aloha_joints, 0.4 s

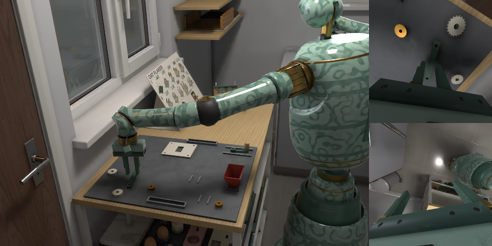R joints 116 101 -88 124 -131 133 -84, 323 -463 209, 1 0 -100, -86 50 0, 110. L joints 72 73 -66 46 117 -99 -48, 428 695 45, -1 0 -100, 76 65 -1, 26. Torso joints 264. Base. Camera -572 1307 772, 68 -60 -43, -68 -74 -5
[1.256, 1.274, -1.151, 0.796, 2.043, -1.728, -0.833, 0.24, 2.020, 1.757, -1.531, 2.172, -2.293, 2.320, -1.464, 1.00, 0.264, 0.000, 0.000, 0.000]

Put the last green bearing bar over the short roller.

[1.250, 1.259, -1.151, 0.774, 2.032, -1.710, -0.849, 0.24, 2.020, 1.755, -1.532, 2.171, -2.293, 2.320, -1.463, 1.00, 0.264, 0.000, 0.000, 0.000]
